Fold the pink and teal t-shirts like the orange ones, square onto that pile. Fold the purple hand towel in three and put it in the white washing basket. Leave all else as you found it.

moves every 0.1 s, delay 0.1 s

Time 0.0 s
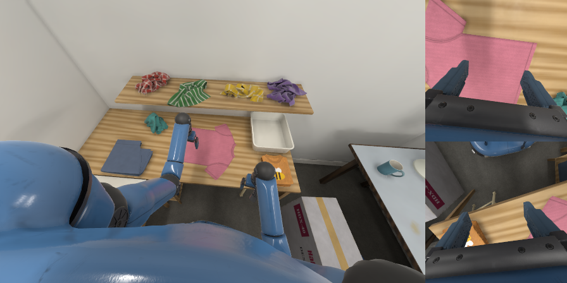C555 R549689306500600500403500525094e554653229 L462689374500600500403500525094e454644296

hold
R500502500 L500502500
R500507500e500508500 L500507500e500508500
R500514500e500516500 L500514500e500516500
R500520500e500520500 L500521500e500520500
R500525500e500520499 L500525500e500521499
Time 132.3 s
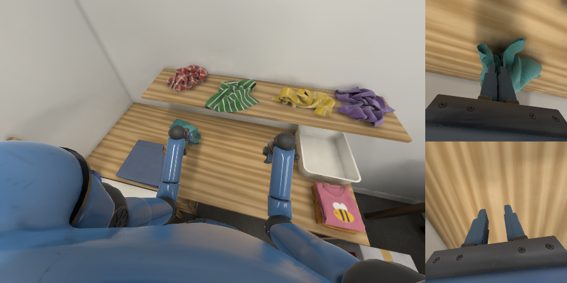C555 R572673342504598520477520405031e558649258 L465677379507586551401500514007e451651274

L525478487506505498500
L524476489506505498500
L523476489507505498500
L523476489507505498500
L523475490506505498500
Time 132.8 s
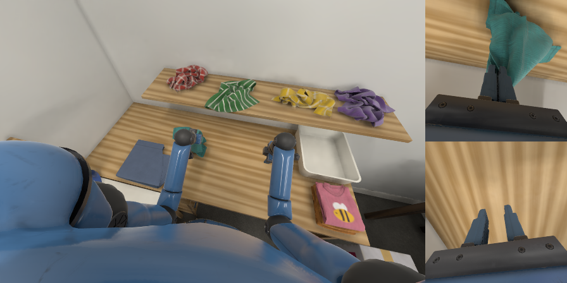C555 R572673342504598520477520405031e558649258 L480663371515578561403500524007e452653266

L523474490506505498500
L522473491506505498500
L522472492506505498500
L522471492506505498500
L522471493506505498500
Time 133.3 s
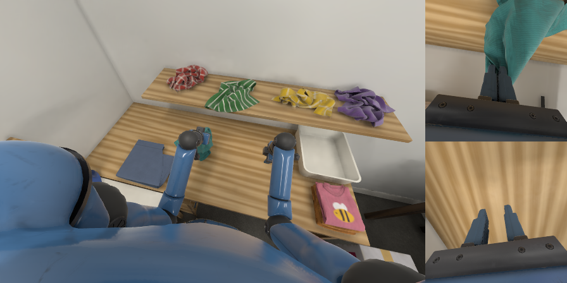C555 R572673342504598520477520405031e558649258 L491650367523571567405500532007e453653265

L520473494506505498500
L512483497
L504494499
hold
hold
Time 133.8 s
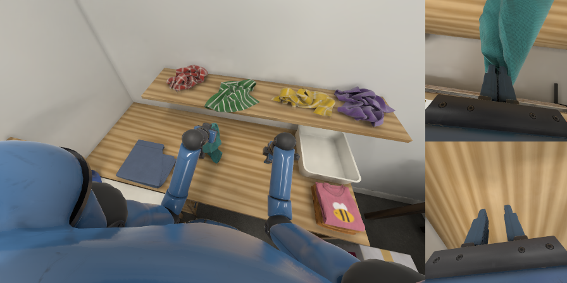C555 R572673342504598520477520405031e558649258 L499639364529565570407500538007e454652268

hold
hold
B493500500
B480500500
B465500500
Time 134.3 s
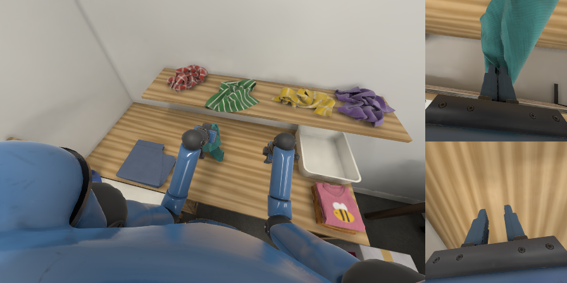C555 R572673341504598520477520405031e557648255 L499640363529565570407500538007e454652264

B453500501
B446500501
B447500501
B454500500
B466500500
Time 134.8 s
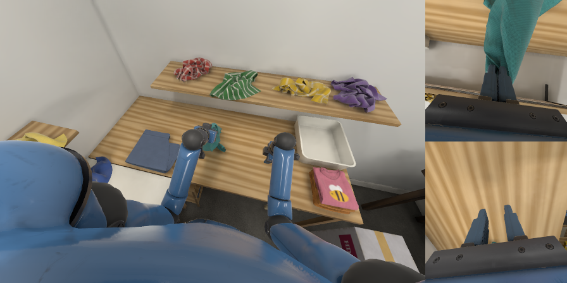C554 R572672343505598521477521405031e558649258 L499639365529565571407500538007e455652267

B481500500
hold
hold
hold
hold
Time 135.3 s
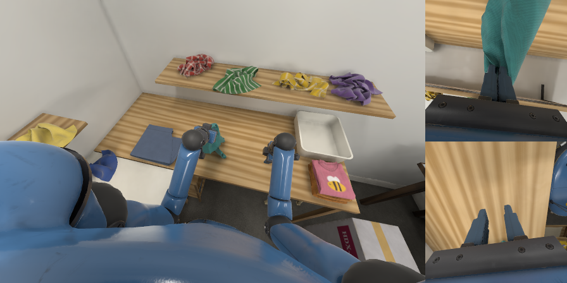C555 R572673341504598520477520405031e558648258 L499640364529565570407500538007e454652267

hold
hold
hold
hold
hold
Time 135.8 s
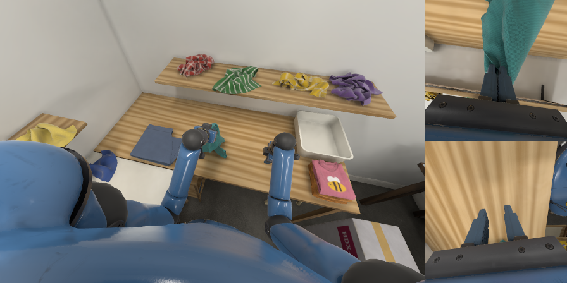C555 R572672342505598520477521405031e558649259 L499639364529565570407500538007e455652268

hold
hold
L502484504503501499500
L505470510505502498500
L506466513505503498500
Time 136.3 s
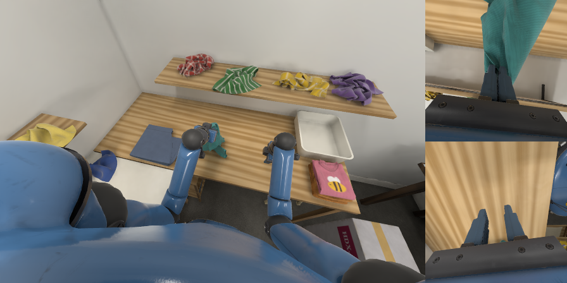C555 R572673342504598520477520405031e558649258 L499637365530564571408500538007e455652269

L507466513505503498500
L506465512506502497500
L505464510506502497500
L505464509506503498500
L506464509506503498500
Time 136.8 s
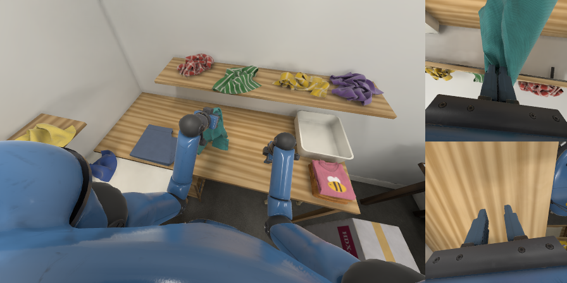C555 R572673341504598520477520405031e558649258 L502618371536555576410500543007e461649282

L506464509505502497500
L505464509505501497500
L505464509505501497500
L505464508505501497500
L504463507506501498500
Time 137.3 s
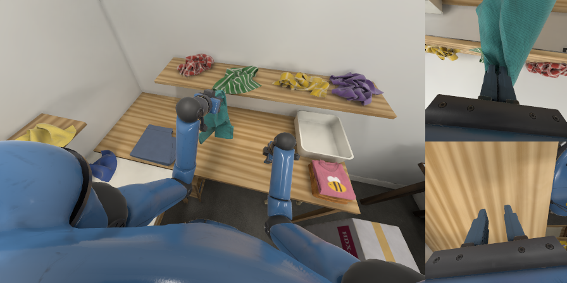C555 R572673341504598520477520405031e558649258 L506596377542544580411501546007e468641299

L504463506506501498500
L505462506505501497500
L505465506505501497500
L502479504
L500493501
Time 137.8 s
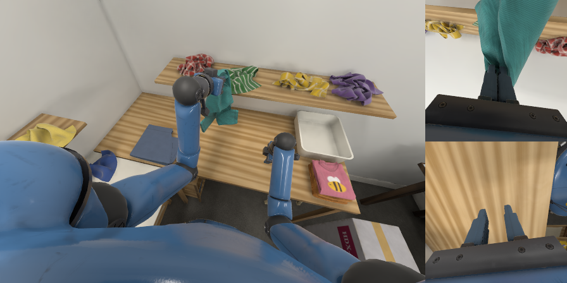C555 R572673342504598520477520405031e558649258 L508578380545535582412500548007e472633309

hold
L500499499
hold
hold
hold
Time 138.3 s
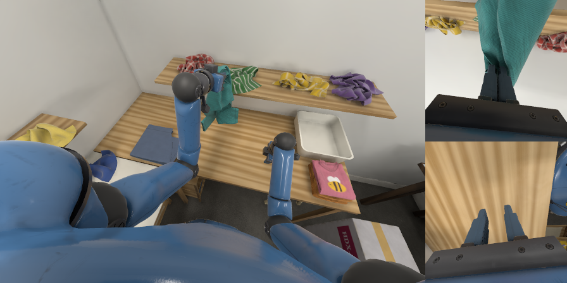C555 R572673342504598520477520405031e558649258 L508576381545534583412500548007e472632310

hold
hold
hold
hold
hold
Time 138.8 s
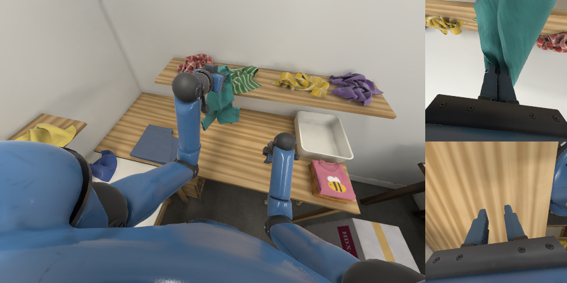C555 R572673342504598520477520405031e558649258 L508576381545534583412500548007e472632310

hold
R498494499504504505504
R497489498507508510509
R496486497508509512500
R495486497508509513514
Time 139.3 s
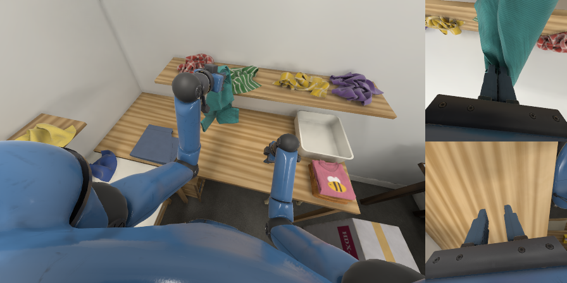C555 R571670341497596527468524408039e559649255 L508576381545534583412500548007e472632310

R494486497508509513500
R492486498509509512505
R491486497508509512500
R491485497508509512505
R491485497508509512500
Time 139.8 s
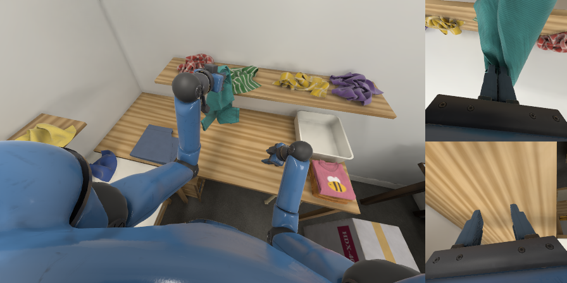C555 R568663340482589542449528419051e559651249 L508576381545534583412500548007e472632310

R491485497509509513505
R490485496509509513500
R489484496508508512504
R489483497507505513500
R488483497507503514504
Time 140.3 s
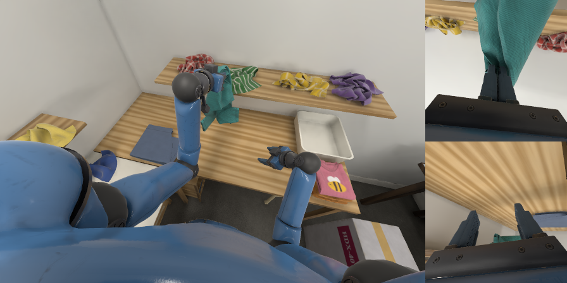C555 R562653338470574561428525435065e557653238 L508576381545534583412500548007e472632310

R486484496507501514500
R485483495508501514504
R484483495508501514500
R482482495507501514504
R481481494507501514500
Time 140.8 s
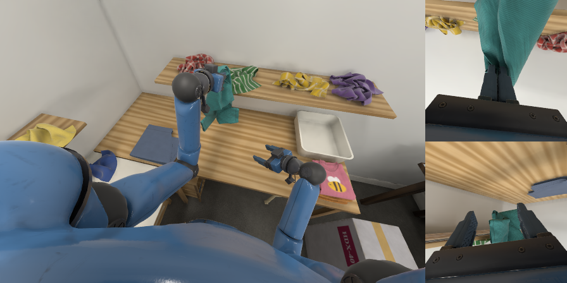C555 R554645336456556570422514439073e554653231 L508576381545534583412500548007e472632310

R480481494507501514504
R479481495508501514500
R480482495507501513500
R488488496504500508500
hold
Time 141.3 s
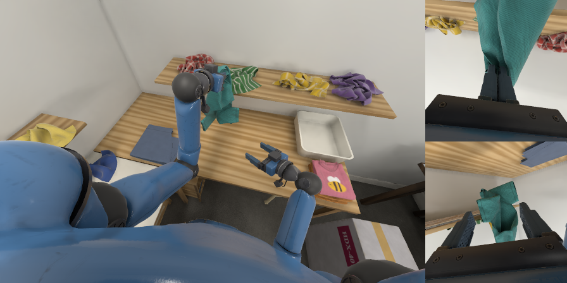C555 R544635333446533577418501442081e550653222 L508576381545534583412500548007e472632310

R500500500501500501500
hold
hold
hold
hold
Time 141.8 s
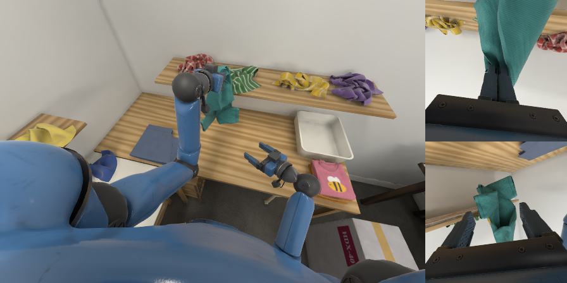C555 R543634333445530578418500442081e550653220 L508576381545534583412500548007e472632310

hold
hold
hold
hold
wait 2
R511505497499500495496 L500502498
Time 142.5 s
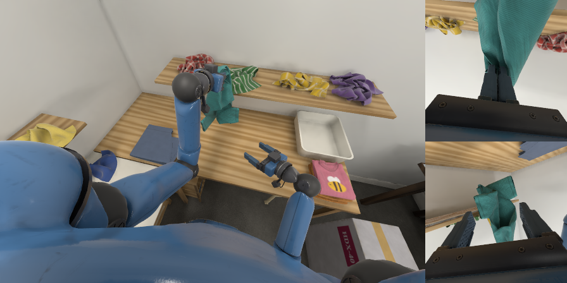C555 R543634333445530578418500442081e550653221 L508576381545534583412500548007e472632310

R523510494497501490500 L500505497499501501500
R528512493497501489495 L500506497498501501500
R527512493497501489495 L501506496
R526512493497502489500 L501508495499500501500
R526512493497502488495 L501509494498501501500
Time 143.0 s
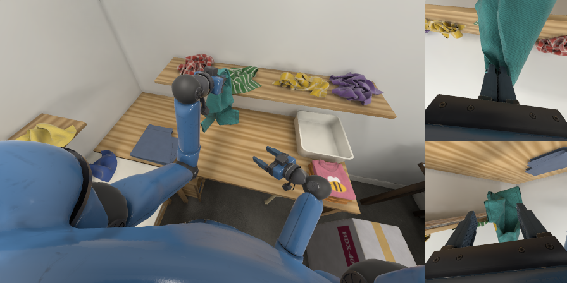C555 R555639329453543577418512443072e550653223 L509579379545536582412500548007e472634308

R526513493497501488500 L502509494498501501500
R525512494497501489495 L503509493
R524512494497502489500 L503509493499501501500
R524512494497502489496 L503510492498501501500
R523513494496501489500 L503510491
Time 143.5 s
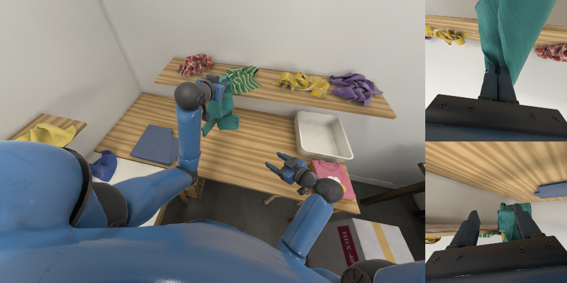C555 R568646326464555575421525444062e550653224 L510584376545539580413500550007e472636304

R523513495497501488496 L504511491499500501500
R523512494497502488500 L504511491498501501500
R522512494497502489497 L504512491
R521512494497501489500 L504512491499501501500
R521513495496501489500 L505512490498500501500
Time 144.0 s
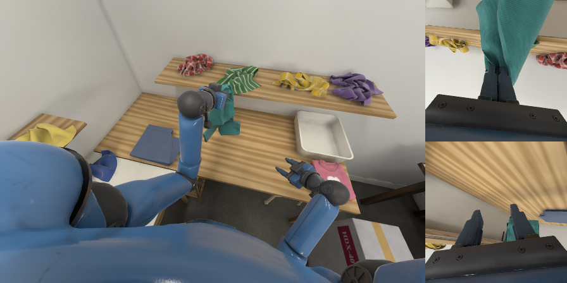C555 R581653323479566572426538444051e550653225 L512591371546542578414500551007e471640299

R522513495495501491500 L507512488498500501500
R523514494493500492500 L509513486498501501500
R523516494492499493500 L512515483497501502500
R523516494492499493497 L514515480497501502500
R524516494492499493500 L516516478498501501500
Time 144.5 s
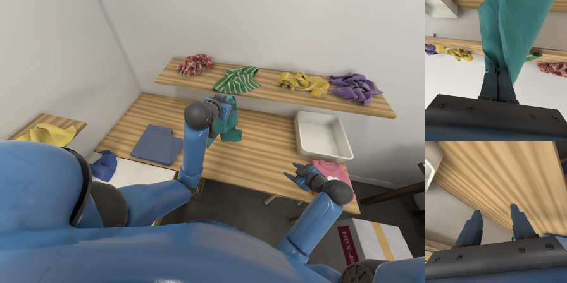C555 R594662319492577563434543439051e553653229 L517599363545547575414500551007e472644289

R524516494491499493496 L518517477498501501500
R522515494491500493500 L519518477497501502500
R520515494492500493500 L519518479497501502500
R517513495492499493500 L518519481497501501500
R514510496492499493500 L516520483497501501500
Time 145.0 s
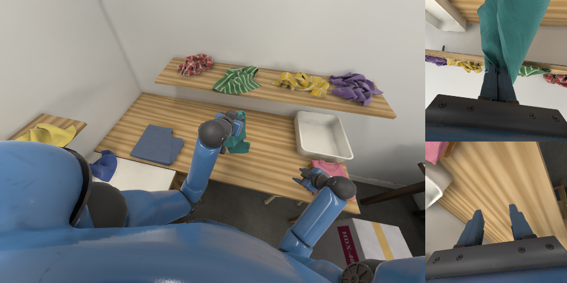C555 R605670317501586551440541432047e556653233 L526608352545552573415500553007e472647281

R510507498492499493500 L514520487498501502500
R506505499492499493500 L512519491498501502500
R503502499495500496497 L510521496497501501500
L508520500
L505512501499500501500
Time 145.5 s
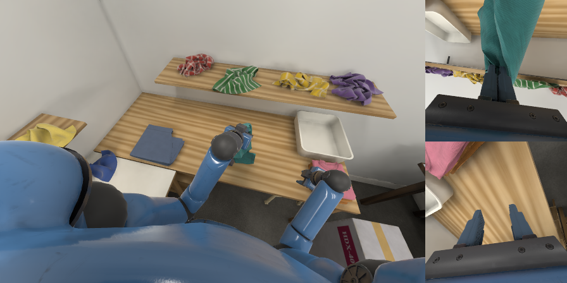C555 R611673315510591539445538425047e558653236 L534619346544557569416500554007e470649274

hold
hold
hold
hold
hold
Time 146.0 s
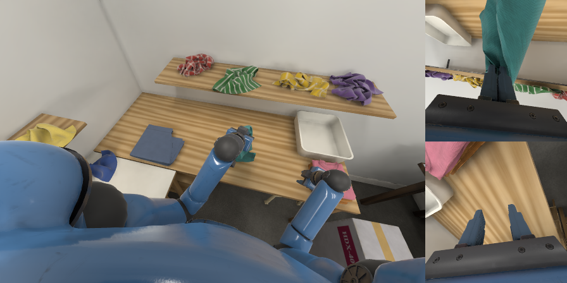C555 R611673315510591539445538426044e558653236 L535622346544558569416500554007e469649273

hold
hold
L504511504
L508521508499500501500
L508525511498500501500
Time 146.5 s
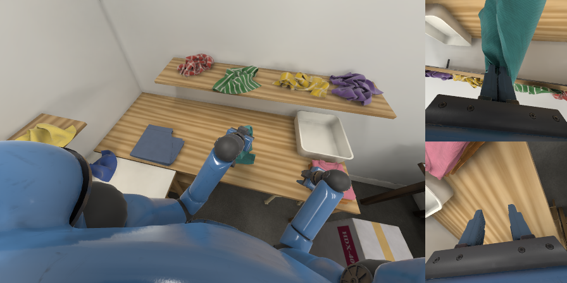C555 R611673315510591539445538426044e558653236 L536624347544558569416500554007e468650272

L508524512498500501500
L508524513498500501500
L507523513498500501500
L505522513
L505522514499500501500
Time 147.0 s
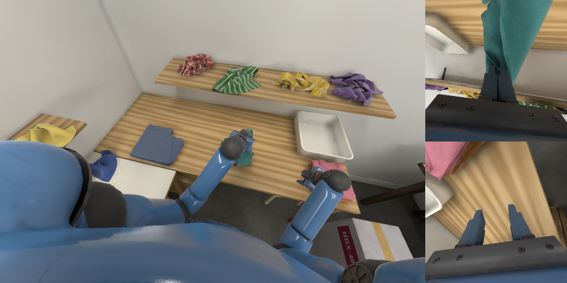C555 R611673315510591539445538426044e558653236 L540639354542562566416500554007e467650273

L505521515
L506520516499500501500
L506520517498500501500
L505520518
L505520518499501500500
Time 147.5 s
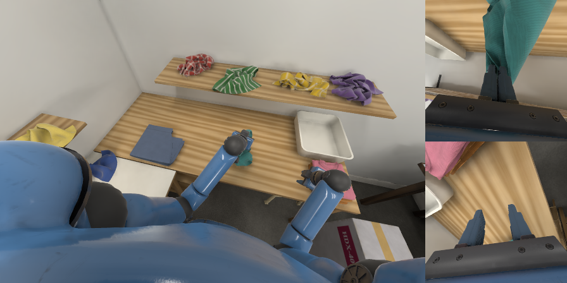C555 R611673315510591539445538426044e558653236 L543650362541564565415500553007e468649275

L505520519499500501500
L505519519499500501500
L506519519
L505519519499500501500
L505519518498500501500
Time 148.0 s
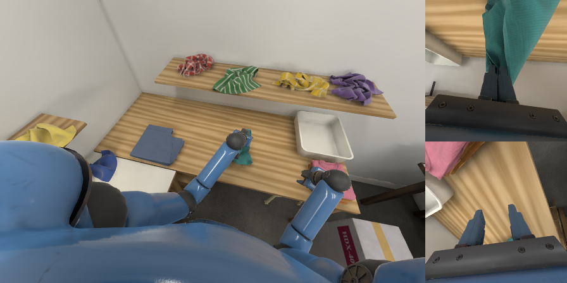C555 R611673315510591539445538426044e558653236 L547662374541566563416500554007e472647281

L505518518
L504519517
L504518517499500501500
L504519517
L504518518
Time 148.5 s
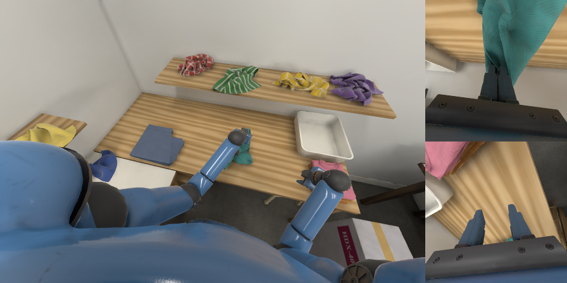C555 R611673315510591539445538426044e558653236 L550673384539568562416500554007e476643288

L504518518499500500500
L504518518499500501500
L504518517499500501500
L504517517
L505517518499500500500
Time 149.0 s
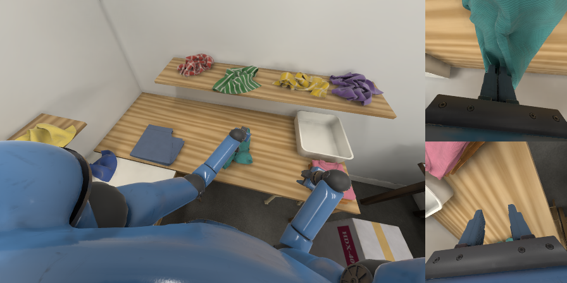C555 R611673315510591539445538426044e558653236 L552683393539569561416500554007e479639295

L505518518499500501500
L504516516499500501500
L502509510
hold
hold
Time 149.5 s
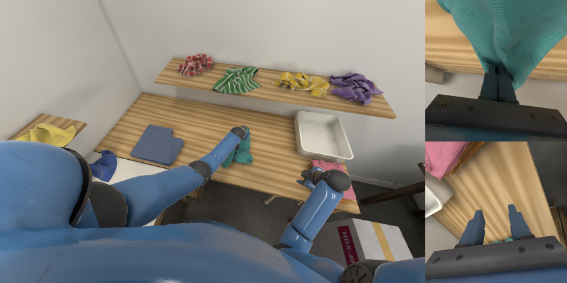C555 R610673315510591539445538426044e558653236 L554691402538571559416500554007e485630305

hold
hold
hold
hold
L500503500500500500527
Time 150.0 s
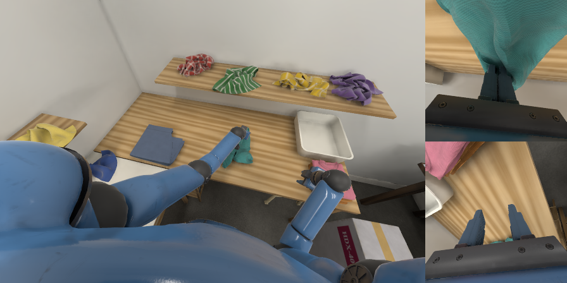C555 R611673315510591539445538426044e558653236 L554691402538571560416500554007e485631305

L500505499
hold
L499499498
L498497497
L497495496500500500505
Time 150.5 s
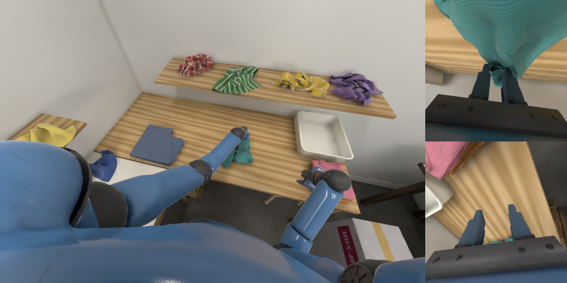C555 R611673315510591539445538426044e558653236 L554692402538571560416500554031e485631305

L496488493
L493482489
L490475484
L488471480500500500504
L487473478
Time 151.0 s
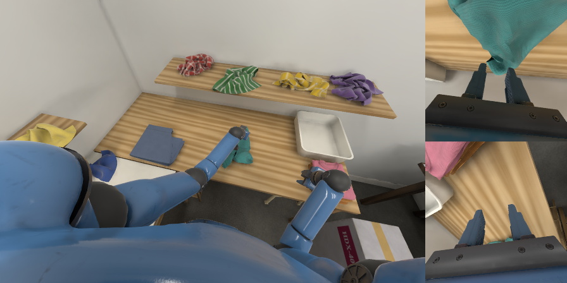C555 R611673315510591539445538426044e558653236 L550683395538571560416500554039e478639295

R499499500500499500500 L485478478500501501500
R498500502499498501500 L483486479499505504500
R496500504498496503500 L481493479498510507500
R491500507497495504500 L479496479497512509500
R488500509497496504500 L476496479497513509503
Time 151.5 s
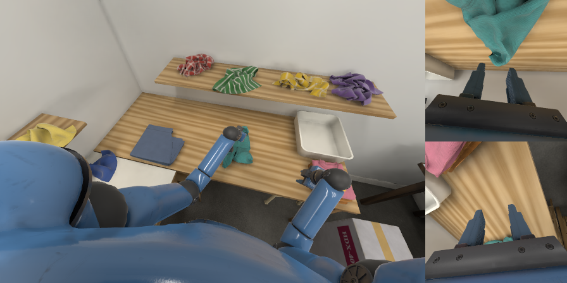C555 R610673316507592538447536423044e560653238 L542674385538574556420496560040e472644288

R485500511497496503500 L473496479497513509500
R482500513498495503500 L470497478497512510500
R480499514498495504500 L470498478497512510500
R479499515497496504500 L470498479497513509504
R478500516497496504500 L471499480497513510500
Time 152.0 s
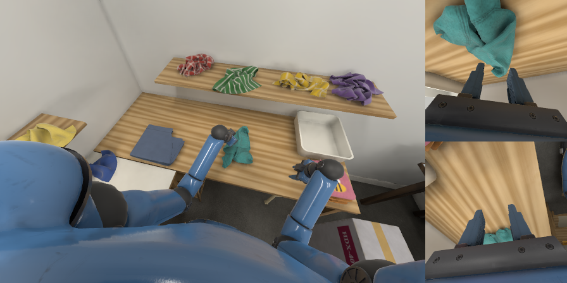C555 R601673323497594534452528417044e562652243 L527672372536583543438487577043e465648283

R478500516498495504500 L472499481497512510500
R479501513498495504500 L475500482496512509500
R480500511497496504500 L477500484496513509500
R480501511496496503500 L480501485496514508500
R480502510496496501500 L482503487496514507500
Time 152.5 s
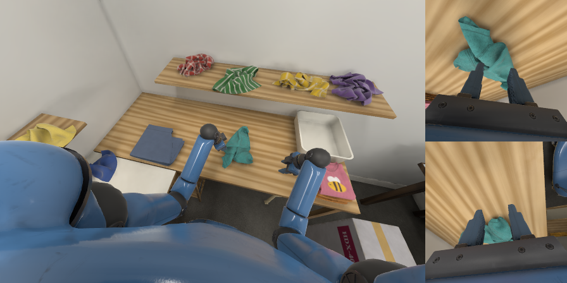C555 R589674331488595528457520412044e563651249 L512671362530591530461483591044e461649279

R479503509495496500500 L484506488496515507500
R479503509495496500500 L485508488495515507500
R479503509495496499500 L486509489495515506500
R480504507495496500500 L488509491496514506500
R488503505497497500500 L493506494498508504500
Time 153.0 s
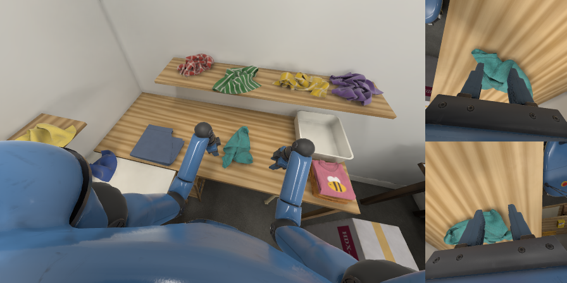C555 R578676336486597518464512407044e562649256 L503675355524596514490488599044e459650280

L498502498499503501500
hold
R500499499
R500499499500501500500 L503499501500498500500
R505501496500503500500 L518500508500493499500
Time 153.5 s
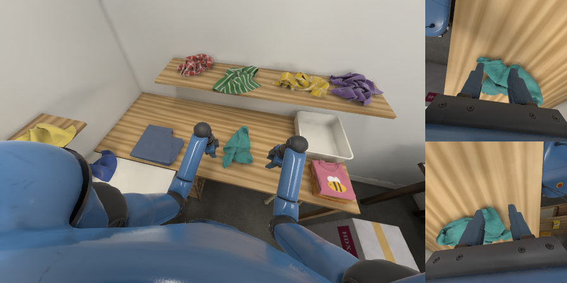C555 R574676337486598515466509406044e562648258 L501676354522597510498490599044e459649280

R510502493501505500500 L534501514500488498500
R512502492501506501500 L540503516499486498500
R512501493501506501500 L539504516499485497500
R511501493501505500500 L537505516500485497500
R510501493501505500500 L534505516500485497497
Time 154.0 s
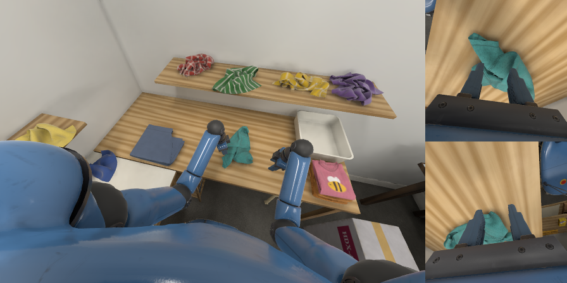C555 R579677334486598517458510410044e562649254 L518678361523596514477491597044e466646287

R510501493501506500500 L532506515500485497500
R510502493501506500500 L531507514500485497500
R509502494500506500500 L530508514500485497500
R509501494500506500500 L528508514500485497500
R509501495501506500500 L526509513499485496500
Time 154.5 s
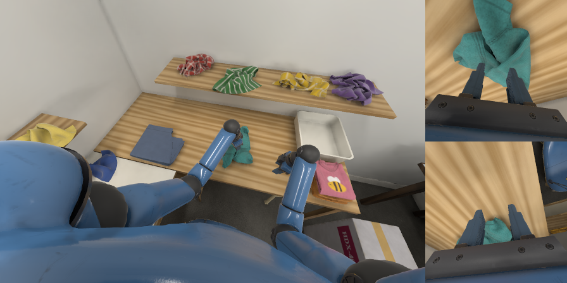C555 R585678330488597520448511415044e562650250 L537682370522595520448494585041e478639295

R508502495501506500500 L524509512500486497500
R508502495501507500500 L523511512500489498500
R508502495501507500500 L522513513499493498497
R508502495501507500500 L521515512499495499497
R508502496500508500500 L520517511500495499500
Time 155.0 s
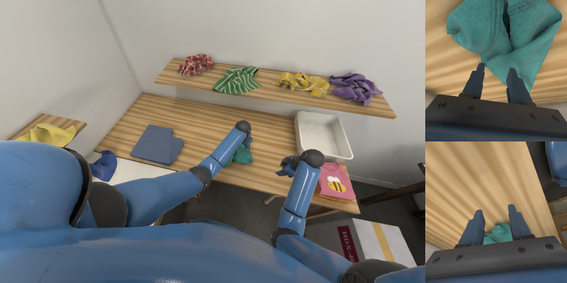C555 R590679327491597523437513423044e562651247 L551689377522595523431498572041e488631303

R506501497500507501500 L515518509500495499500
R504501497501507501500 L510517507499496499500
L505514504500498499500
L501512501
L500512500
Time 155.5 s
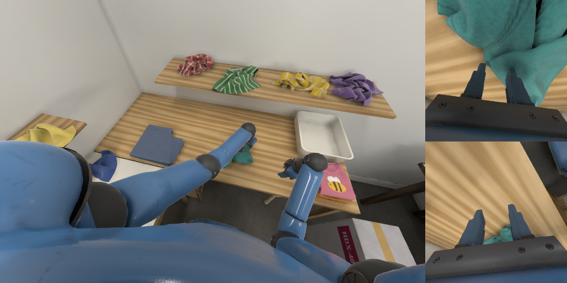C555 R592680326492596525429513431044e561651245 L557698381521595524426499567038e493623308

L500509500500500500500
L500505500
hold
hold
hold
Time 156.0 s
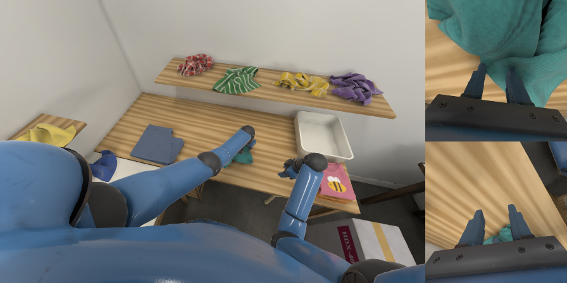C555 R592680326493597525429513430044e562651245 L557701381521595524426499567038e495621309

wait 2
L499501500500500500495
L499501501
L498501502
L498500502
L498500502500500500495
